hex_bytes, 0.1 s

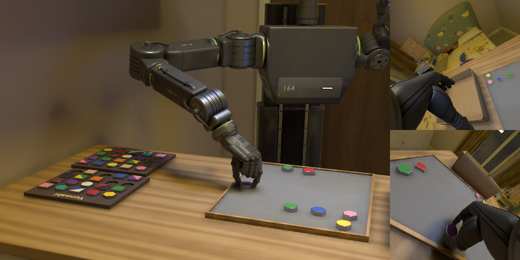R 124 393 1151, 0 100 0, 87 0 -49, 15, tips 13 20 105, 13 58 106, 5 37 56, -8 35 50, -17 33 46. L 423 42 1145, 0 100 0, -5 0 100, 81, tips 13 10 103, 18 -89 104, 3 -90 105, -11 -90 102, -24 -88 86. Base. Camera 415, 0 23 97, 100 -1 0

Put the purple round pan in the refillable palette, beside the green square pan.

80B7F97B3800800800FFC800800800800800800800800800800800800800800800800800800800800800000800800800800800800800800800800800800800800800800800800
